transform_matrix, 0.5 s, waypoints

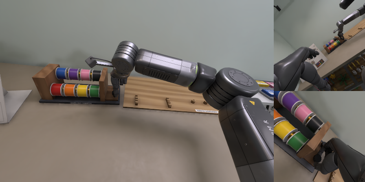R 654 -150 849, -5 3 -100, 99 -16 -6, 13, tips 14 26 124, 15 64 125, 7 45 63, -10 43 56, -22 41 51. L 200 331 1066, 45 -21 -87, -79 37 -50, 96, tips 15 12 123, 21 -106 124, 4 -106 125, -13 -107 122, -28 -104 102. Base. Head -24 20. Camera 238 -36 1175, 71 -39 -58, -39 -91 13
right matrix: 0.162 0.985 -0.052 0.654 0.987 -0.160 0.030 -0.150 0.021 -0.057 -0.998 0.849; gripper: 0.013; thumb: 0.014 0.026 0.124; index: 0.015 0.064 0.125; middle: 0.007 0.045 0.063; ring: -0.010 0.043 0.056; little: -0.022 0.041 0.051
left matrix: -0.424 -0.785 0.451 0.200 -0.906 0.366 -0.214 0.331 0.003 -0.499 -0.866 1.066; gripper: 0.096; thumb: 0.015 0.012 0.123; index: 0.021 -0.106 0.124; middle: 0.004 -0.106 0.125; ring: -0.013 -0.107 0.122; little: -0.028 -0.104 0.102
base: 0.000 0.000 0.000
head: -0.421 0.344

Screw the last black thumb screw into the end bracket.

right matrix: 0.158 0.986 0.043 0.652 0.959 -0.164 0.230 -0.151 0.234 0.005 -0.972 0.847; gripper: 0.000; thumb: 0.015 0.036 0.122; index: 0.017 0.054 0.122; ring: -0.011 0.043 0.056; little: -0.021 0.041 0.051
left matrix: -0.424 -0.785 0.452 0.200 -0.906 0.367 -0.213 0.330 0.001 -0.499 -0.866 1.066
